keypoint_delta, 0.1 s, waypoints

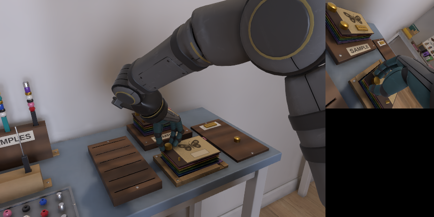R 7 339 544, 0 100 0, 74 0 67, 25, tips 13 21 105, 20 58 105, 6 58 105. Base. Camera 399, -1 40 92, 100 2 0

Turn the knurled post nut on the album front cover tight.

R501500500537499488462500508t500499500i499501500m500501500 B500499500
